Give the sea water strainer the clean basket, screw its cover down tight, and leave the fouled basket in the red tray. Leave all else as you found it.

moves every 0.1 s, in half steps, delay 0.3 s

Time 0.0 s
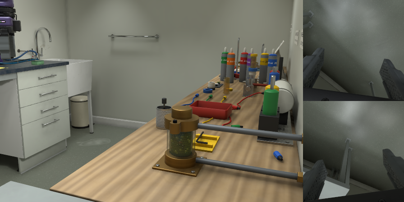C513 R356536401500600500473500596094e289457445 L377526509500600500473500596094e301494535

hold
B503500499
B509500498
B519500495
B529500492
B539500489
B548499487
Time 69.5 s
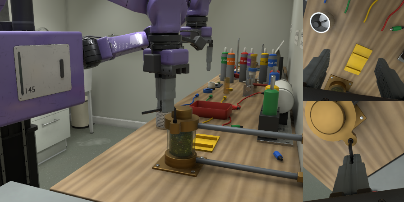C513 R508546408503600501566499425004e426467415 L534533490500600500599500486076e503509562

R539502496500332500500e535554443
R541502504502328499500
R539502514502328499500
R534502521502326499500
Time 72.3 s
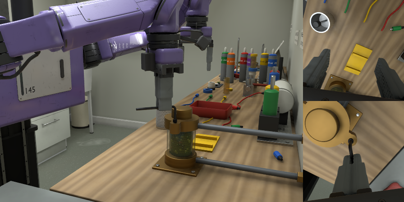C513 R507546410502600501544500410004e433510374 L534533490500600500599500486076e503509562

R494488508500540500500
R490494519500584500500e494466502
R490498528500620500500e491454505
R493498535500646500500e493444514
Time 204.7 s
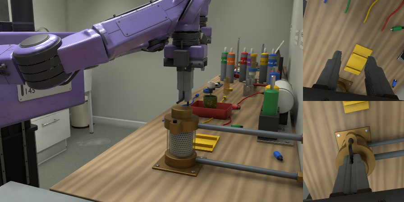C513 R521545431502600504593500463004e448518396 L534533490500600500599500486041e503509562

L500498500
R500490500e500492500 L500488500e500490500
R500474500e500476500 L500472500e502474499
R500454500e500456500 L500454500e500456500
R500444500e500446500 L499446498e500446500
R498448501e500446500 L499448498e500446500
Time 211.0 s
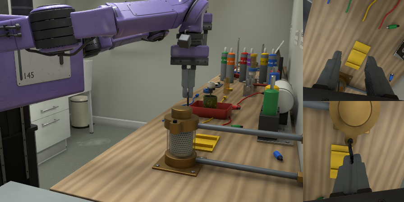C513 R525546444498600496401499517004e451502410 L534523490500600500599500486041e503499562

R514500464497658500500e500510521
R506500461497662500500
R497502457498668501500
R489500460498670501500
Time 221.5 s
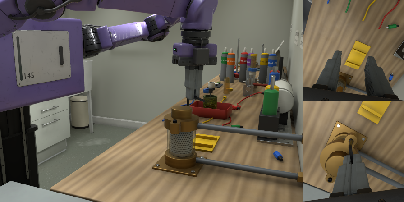C513 R526544431498600503592501538004e445485407 L534523490500600500599500486041e503499562

R512502535502334499500
R502502538502334499500
R495500536500334500500e503514513
R486500536500334500500
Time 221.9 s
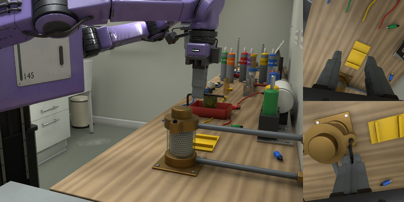C513 R530544435497600501531500595004e449493415 L534523490500600500599500486041e503499562

R479500531500334500500
R474500525500336500500
R467498520500336500500
R464498513500336500500
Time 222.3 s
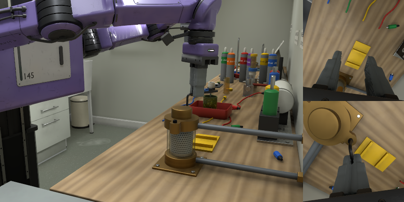C513 R529544441497600499449500586004e450496418 L534523490500600500599500486041e503499562

R461498507500334500500e490508434
R462498499501334502500e489520433
R464500492501334502500e489532433
R467498481501334502500e490540437
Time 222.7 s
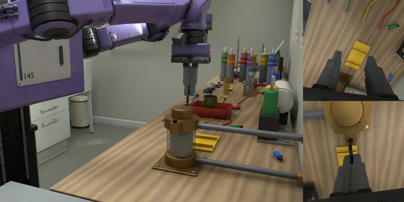C513 R524544444500600497402500518004e449494411 L534523490500600500599500486041e503499562

R471500475503334500500e490544440
R478500469502334499500e491550447
R484500466502334499500e490552455
R491500463500334500500e496552471
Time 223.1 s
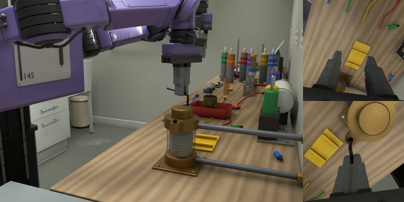C513 R519544442501600498422500437004e448498401 L534523490500600500599500486041e503499562

R498500462500334500500e497556481
R508500461500336500500e500554494
R515502466500340500500e504548505
R516502473500366500500e505542514
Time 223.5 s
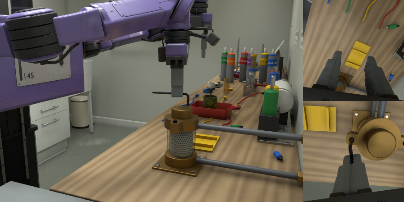C513 R517544437502600500497501400004e446505393 L534523490500600500599500486041e503499562

R514504483500398500500e507530518
R509506489500438500500
R505506496
R500508497
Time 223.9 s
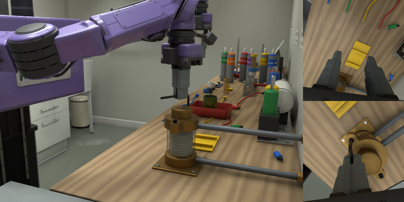C513 R519544432501600502569501428004e447513393 L534523490500600500599500486041e503499562

R499508498
R500508500
R500506500
hold
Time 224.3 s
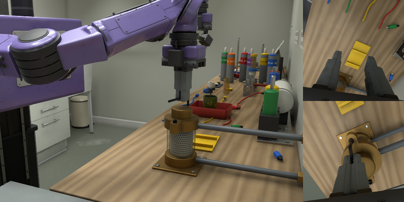C513 R519545432501600502582501443004e447515395 L534523490500600500599500486041e503499562

hold
R494500505500534500500
R486500512500570500500
R483500520500614500500e496470483
R482500529500642500500e493464485
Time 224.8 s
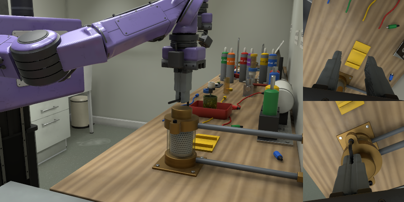C513 R519546432501600503582501443004e447516395 L534523490500600500599500486041e503499562

R488500535498658501500e496454498
R494500539498666501500e498446510
R503502540500670500500e503440521
R510502539500672500500e506442534
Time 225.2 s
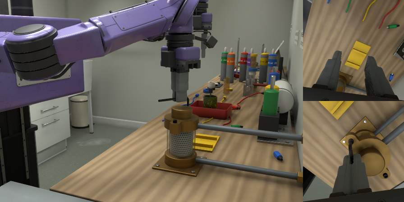C513 R517546434502600502549500413004e446513392 L534523490500600500599500486041e503499562

R519502534502672499500e511452543
R526502530500672500500e512458556
R533502522500672500500e511462562
R537502515500672500500e511468567
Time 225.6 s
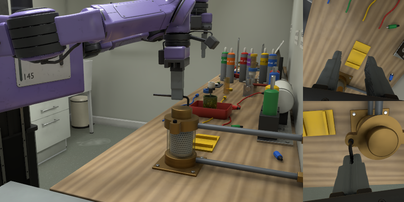C513 R517546440502600499465500406004e447504395 L534523490500600500599500486041e503499562

R539502506502672499500e511478565
R540502497500672497500e510486563
R538502488499672498500e507494563
R535502480499672498500e507500557
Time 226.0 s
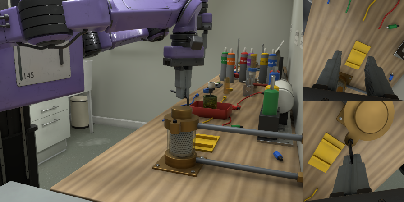C513 R521546444500600497405499469004e449498404 L534523490500600500599500486041e503499562

R529500472499672498500e508504546
R524500466499672498500
R514500461499672498500
R504500459498672501500
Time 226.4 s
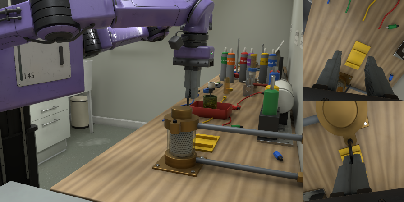C513 R527546443498600498416499554004e450496414 L534523490500600500599500486041e503499562

R496500459498672501500
R487500461498672501500e487470458
R477500464498672501500e481458445
R471500470498672501500
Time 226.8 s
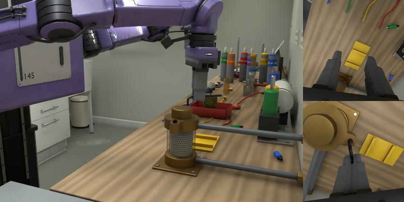C513 R530546438498600500489499599004e450496417 L534523490500600500599500486041e503499562

R465500478500672503500
R460500484500672503500
R458500494500672503500e463430482
R457500503500668503500e464432495
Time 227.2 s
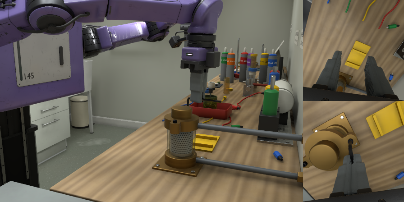C513 R528546432499600502571500571004e448490410 L534523490500600500599500486041e503499562

R463500509501650502500e468440506
R471500512501624502500e475452514
R481494511501582502500e483468514
R490486506500542503500e491482511
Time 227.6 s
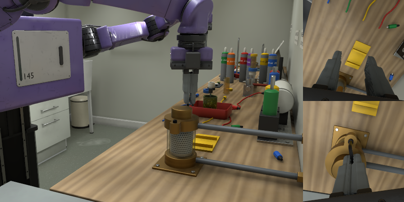C513 R523546430500600502599500490004e442480406 L534523490500600500599500486041e503499562

R498484501501498502500e500498500
R507486496500460500500e508514491
R518494490500416500500e515534484
R528498489500380500500e525550486
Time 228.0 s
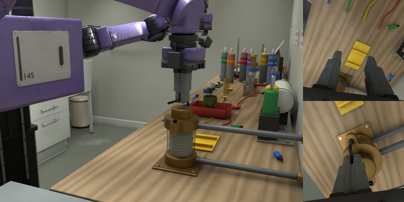C513 R519546432501600502580500440004e439474408 L534523490500600500599500486041e503499562

R535500491500354500500e532562494
R538500498502342499500e535568507
R535500507502338499500e536568519
R533500514502336499500e533566535
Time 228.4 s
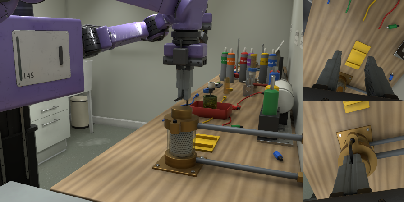C513 R521544431500600503595501468004e441477407 L534523490500600500599500486041e503499562

R528500520500334500500e529562546
R525502526500334500500e526558554
R518502532500334500500e519548552
R512502535500334500500
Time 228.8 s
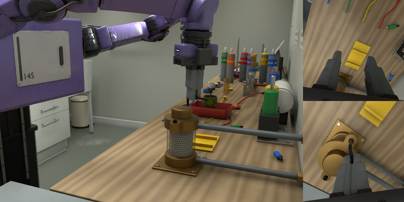C513 R527544431498600503588500548004e446487408 L534523490500600500599500486041e503499562

R503502537502334499500
R495500536502334499500
R488500535500336500500
R481500533500336500500e495496473
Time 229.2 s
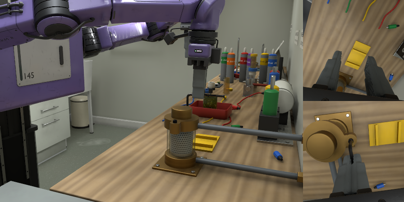C513 R530544436497600501521500598004e450495416 L534523490500600500599500486041e503499562

R473500526500336500500e495496454
R467500520500334500500e494500441
R464498513502334499500e491502431
R463498506503334500500e490510434
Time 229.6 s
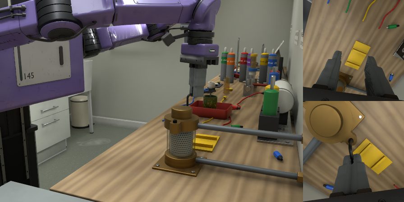C513 R529544441498600498440500580004e450495417 L534523490500600500599500486041e503499562

R462498499501334502500e488518434
R462498490500334500500e490530434
R467500484500334500500e489534438
R471498475500334500500e488544441
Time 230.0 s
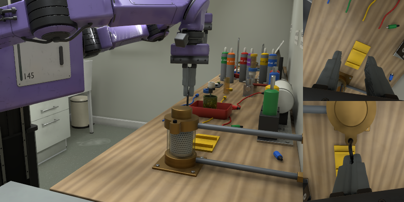C513 R524544444500600497400500507004e449495408 L534523490500600500599500486041e503499562

R478498469500336500500e492550451
R483500465500336500500e493554458
R491500463500336500500e496552471
R498500462500334500500e497552481
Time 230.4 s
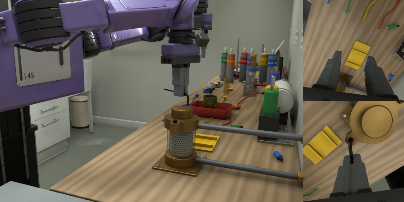C513 R519544442502600498430500429004e447500398 L534523490500600500599500486041e503499562

R508500464500334500500e502552496
R515500466500338500500e505548509
R516502473500364500500e507538515
R514504480500398500500e506532516
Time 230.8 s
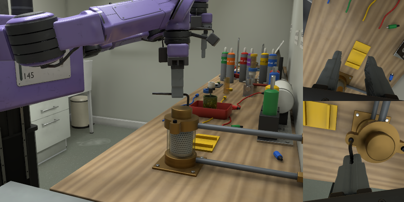C513 R517544437502600500507500400004e446508393 L534523490500600500599500486041e503499562

R509506489500438500500e505518512
R505506496e501516507
R502508499e498510501
R500510500
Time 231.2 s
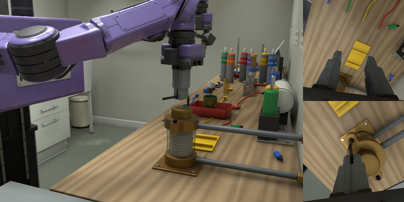C513 R519544432501600502573500432004e447515394 L534523490500600500599500486041e503499562

hold
R499506498
hold
hold
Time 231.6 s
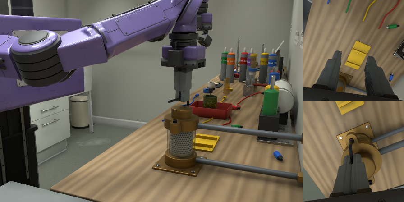C513 R519545432501600502582500443004e447516395 L534523490500600500599500486041e503499562

hold
R494500505500534500500
R486500512500570500500
R484500522498614501500e494470484
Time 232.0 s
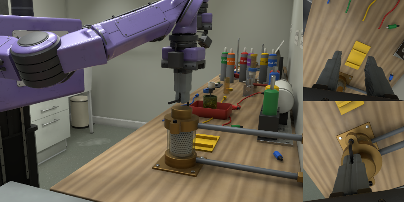C513 R519546432501600502582500443004e447517394 L534523490500600500599500486041e503499562

R482500529500642500500e494462487
R488500535501660502500e497454497
R494500539501666502500e501444510
R503500540501670502500e503442521
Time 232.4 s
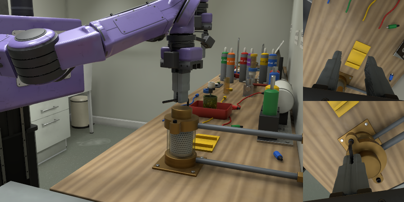C513 R518546433503600502564500423004e446515393 L534523490500600500599500486041e503499562

R510502539500670500500e510446536
R519502534500672500500e510448545
R526502530502672499500e509452550
R533502522502672499500e512460559
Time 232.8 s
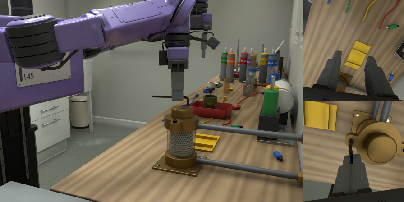C513 R517546438502600500486500401004e446507393 L534523490500600500599500486041e503500562

R537502515502672499500e510466563
R539502506500672500500e512478569
R540502497500672500500e511484567
R538502488500672500500e510494563
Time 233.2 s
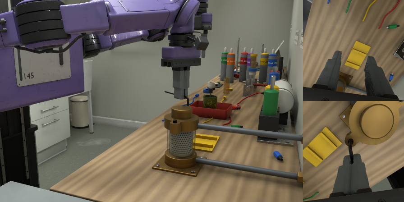C513 R520546443501600498414500448004e448499401 L534523490500600500599500486041e503499562

R535500480499672498500e507500557
R529500472499672498500e507502544
R524500466499672498500e505504530
R514500461499672498500e502498509
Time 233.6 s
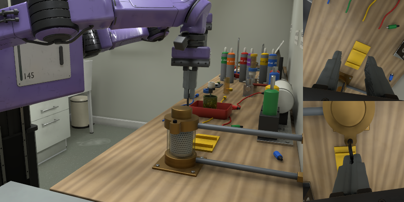C513 R526546444498600498406499534004e450496411 L534523490500600500599500486041e503499562

R504500459497672500500e499492490
R496500459498672501500
R487500461498672501500
R478500466498672501500
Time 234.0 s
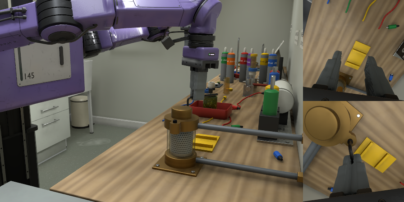C513 R530546439497600500468499595004e450497417 L534523490500600500599500486041e503499562

R471500470500672503500e475446450
R465500478500672503500e469440455
R460500484501672502500e467434462
R458500494500672503500e464432481
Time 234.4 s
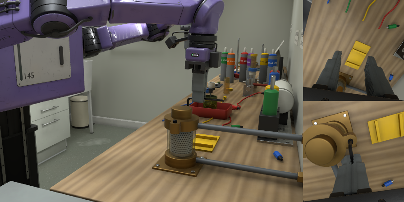C513 R529546433498600502553500585004e449492412 L534523490500600500599500486041e503499562

R457500503500668503500e465432496
R463500509500650503500e471440509
R471500512501624502500e476452515
R482494510501582502500
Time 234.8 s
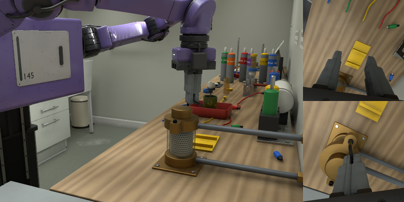C513 R524546430500600503599499512004e444483405 L534523490500600500599500486041e503499562

R490486506501542502500
R498484501501498502500
R507486496500460500500
R516494491500416500500
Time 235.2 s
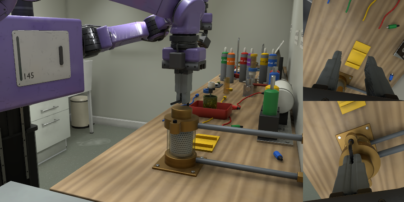C513 R520546431502600502583500444004e440475407 L534523490500600500599500486041e503499562

R528498489500380500500
R535500491500354500500e533562495
R538500498500342500500e536572505
R536500505502336499500e536570517
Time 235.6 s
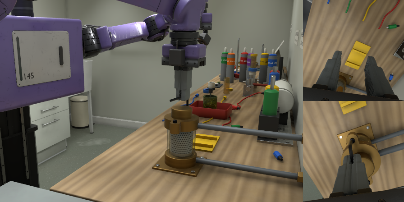C513 R520544431501600503588501453004e440475407 L534523490500600500599500486041e503499562

R533502514502336499500e533568532
R528502520502336499500e530560543
R524502527499334498500e526554551
R518500532499334498500
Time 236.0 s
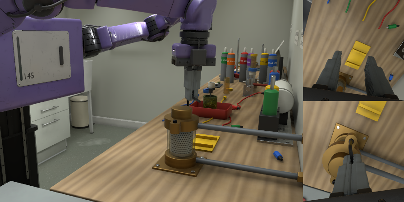C513 R525544431498600503596501528004e445485407 L534523490500600500599500486041e503499562

R512500535500334500500
R503500537500334500500
R495502536500334500500
R486500536502334499500e501500486
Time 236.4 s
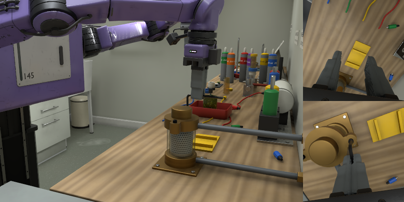C513 R529544434497600501541500591004e449493414 L534523490500600500599500486041e503499562

R479500531502334499500e498494467
R473498526500336500500e495496454
R469498519500336500500e494500447
R465498515500336500500e493506440
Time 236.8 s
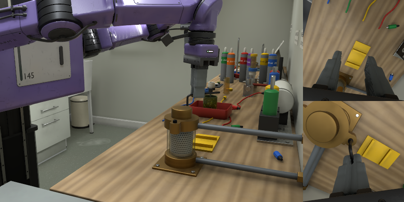C513 R529545440497600499458500591004e450496418 L534523490500600500599500486041e503499562

R463500506501334502500e493516437
R463500497501334502500e486520432
R462500490501334502500e488528434
R466498482502334499500e488534434
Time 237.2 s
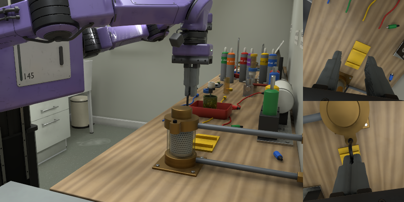C513 R525544443499600497404500528004e449495410 L534523490500600500599500486041e503499562

R471498475502334499500e491544441
R477498470502334499500e489546448
R484500466500336500500e493552461
R491500463500336500500e493554471
